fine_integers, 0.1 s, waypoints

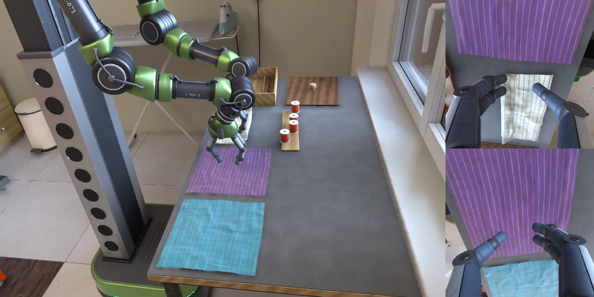R 412 -95 68, 5 0 -100, 100 1 5, 42, tips 0 -30 145, 12 29 146, -12 29 147. L 391 90 68, 5 0 -100, -100 -1 -5, 42, tips 0 30 145, 12 -29 146, -12 -29 147. Base. Camera 648 -1003 729, -22 80 -55, 97 19 -11
41221,-9459,6773,21852,22050,544,4194,0,-3024,14516,1152,2859,14611,-1151,2902,14668,39134,8999,6790,-22042,21874,-509,4177,0,3000,14535,1151,-2892,14638,-1152,-2881,14652,0,0,0

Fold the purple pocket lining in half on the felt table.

41213,-9417,6796,21842,22036,528,4185,0,-3108,14530,1151,2906,14599,-1151,2905,14694,39106,9038,6797,-22045,22017,-362,4180,0,3082,14490,1152,-2875,14642,-1152,-2835,14673,-92,-4440,-6
